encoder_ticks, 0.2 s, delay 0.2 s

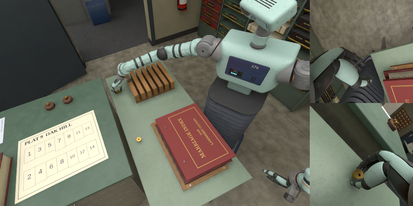R joints 10 68 4 51 86 -53 7, 403 -738 835, 0 0 -100, 87 -50 0, 24, tips 13 20 105, 18 57 105, 3 57 105. L joints 90 72 -87 86 153 -105 151, 486 261 1009, -20 -76 -62, 18 -65 74, 30, tips 12 -18 104, 17 -60 105, 3 -60 105. Torso joints 260. Base. Camera 860 62 1736, -45 -43 -78, -60 80 -9
2160,2817,2099,2626,3023,1450,2126,24,13,20,105,18,57,105,3,57,105,3073,2869,1062,3022,3794,858,3765,30,12,-18,104,17,-60,105,3,-60,105,260,0,0,2048

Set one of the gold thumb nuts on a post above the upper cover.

2159,2819,2100,2628,3025,1448,2127,7,14,34,102,18,51,103,4,52,104,3073,2869,1062,3021,3794,858,3765,30,12,-18,104,17,-60,105,4,-61,105,260,0,0,2048
